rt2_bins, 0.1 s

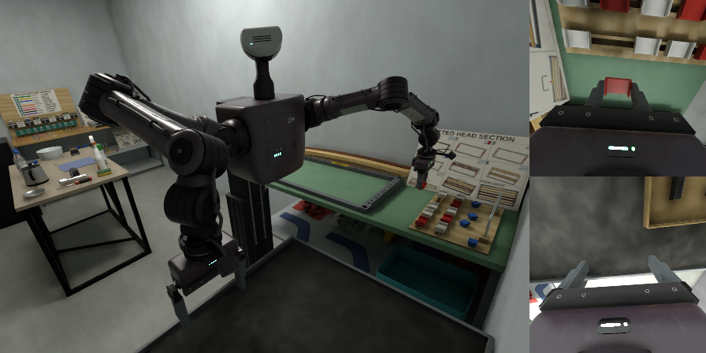R 388 -476 1042, 0 0 -100, 0 -100 0, 110. L 421 545 894, 0 0 -100, 2 -100 0, 46. Base. Camera 732 -625 1441, -69 60 -40, 68 72 -9

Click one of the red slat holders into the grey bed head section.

0 128 128 128 128 128 128 0 107 123 128 128 128 128 171 128 128 128
